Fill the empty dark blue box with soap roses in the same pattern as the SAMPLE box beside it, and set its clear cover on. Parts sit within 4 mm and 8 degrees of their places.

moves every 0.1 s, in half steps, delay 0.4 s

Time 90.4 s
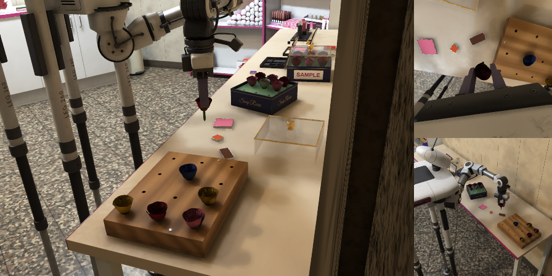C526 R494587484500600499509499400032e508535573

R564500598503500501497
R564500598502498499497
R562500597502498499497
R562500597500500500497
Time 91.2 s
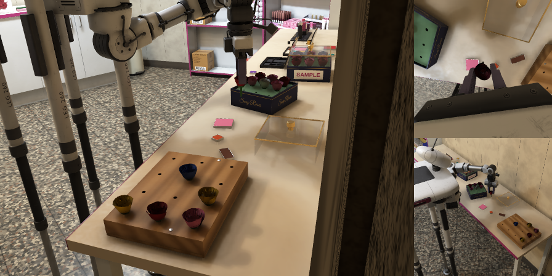C526 R520587523499600500510500400032e491543608

R559502591500500500497
R550502578500500500497
R538504562500500500497
R525514539502500499497
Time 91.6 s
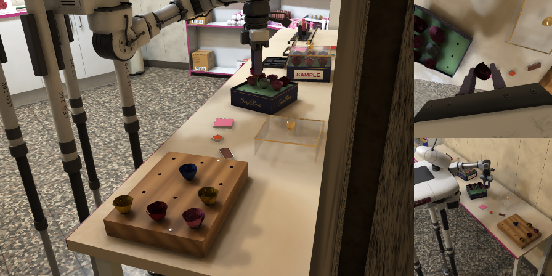C526 R531587540500600500509500400032e484543615

R515524522502500499497
R506520508501500497497
R501508502499500498497
R500500500500500500497
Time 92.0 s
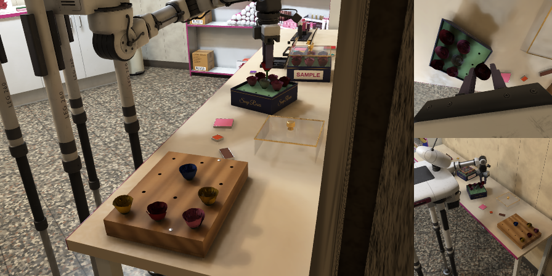C526 R540588555499600500509500400032e480545619

R500500500500500500497
R500504500500500500497
R500520500500500500497
R501540502500500500497
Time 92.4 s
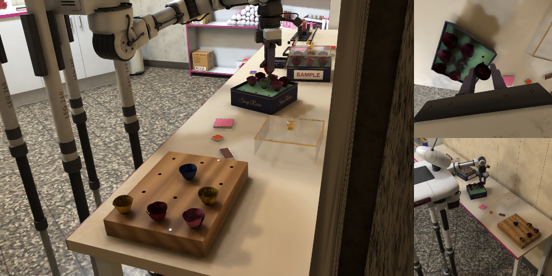C526 R541591557500600500509500400032e479547620

R503552501500500500497
R502552499500500500497
R500548500500500500497
R500542500500500500497
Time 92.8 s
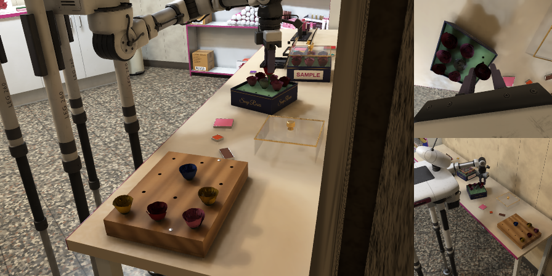C526 R541595557500600500509500400032e479549621

R501536502
R500532500500500500516
R500520500
hold
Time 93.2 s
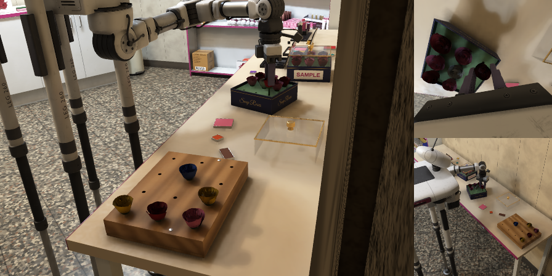C526 R542605557500600500509500400032e479554621

hold
hold
hold
hold
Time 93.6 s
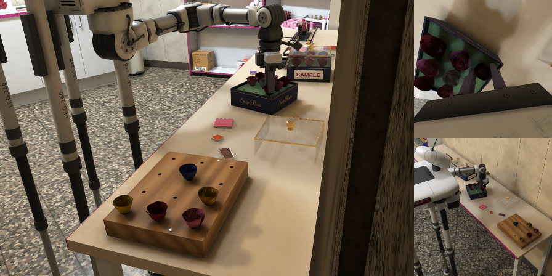C526 R542609557500600500509500400032e479556622

hold
R500476500
R498454496
R494440483
R489444468
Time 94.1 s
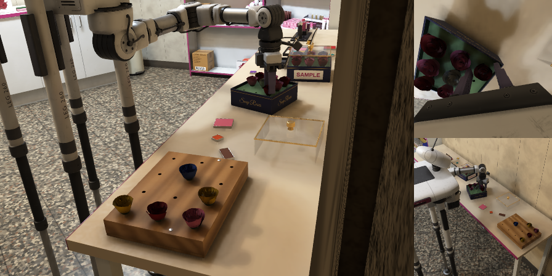C526 R542609557500600500509500400048e479556622

R482462444
R474484422
R467498403
R464500391
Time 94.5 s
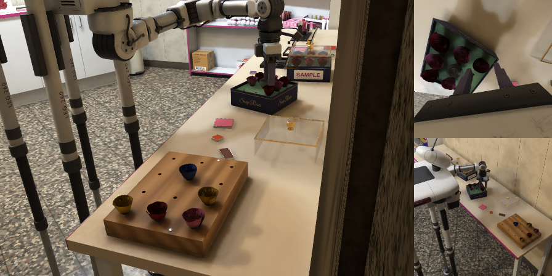C526 R541599554500600500509500400048e480550620

R461500386
R461500386
R461500386500500500500
R463500385
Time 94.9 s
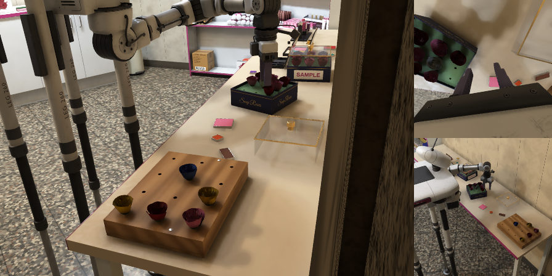C526 R535597539500600500509500400048e485548615

R460500384
R460502384
R461500386
R461500386
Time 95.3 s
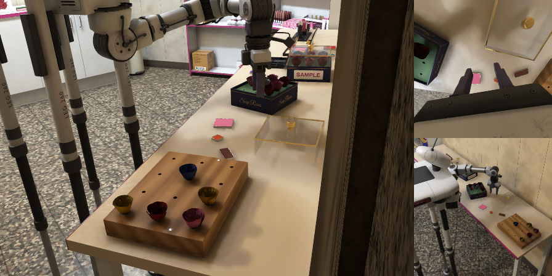C526 R527597516500600500509500400048e496545602

R461500386
R461500386
R461500386
R461500386
